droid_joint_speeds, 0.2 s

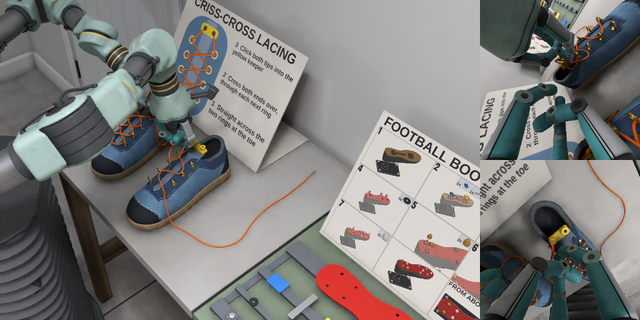R joints 115 -4 -108 72 -100 94 -13, 545 84 130, 20 -4 -98, -55 -83 -8, 9, tips 0 24 112, 6 2 145, -7 2 145. L joints 86 69 -82 130 -127 40 -101, 518 173 154, 65 -62 -44, -76 -45 -48, 22, tips 0 -29 102, 12 -7 147, -12 -7 147. Torso joints 204. Base. Camera 543 -878 1000, 9 71 -70, 99 -13 0

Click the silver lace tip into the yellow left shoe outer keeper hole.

[0.05, -0.01, 0.01, -0.04, 0.03, 0.05, -0.06, 1.00, 0.000, 0.000, 0.000, 0.000, 0.000, 0.000, 0.000, 0.000, 0.000, 0.00, 0.00, 0.00, 0.00, 0.00, 0.00, 0.00, 0.85, 0.000, 0.000, 0.000, 0.000, 0.000, 0.000, 0.000, 0.000, 0.000, 0.000, 0.000, 0.000, 0.00]
